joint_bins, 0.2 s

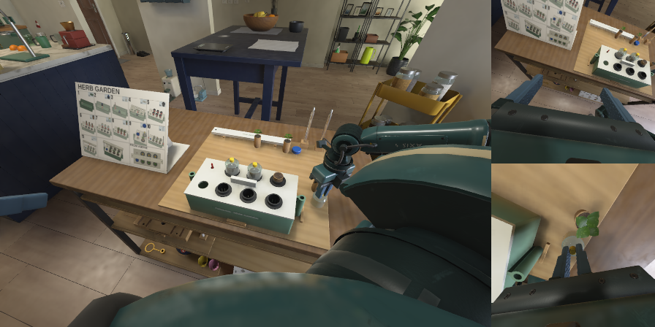R joints 74 106 -100 125 -101 67 32, 250 -451 64, 0 0 -100, -19 -98 0, 13. L joints 120 68 -103 131 -87 51 -158, 429 149 319, 50 -51 -70, -71 -71 1, 110. Torso joints 380. Base. Head -35 44. Camera 97 -47 533, 59 -42 -69, -58 -82 0

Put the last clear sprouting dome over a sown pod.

129 131 133 130 131 133 127 0 128 128 128 128 128 128 128 255 128 128 128 128 128 128
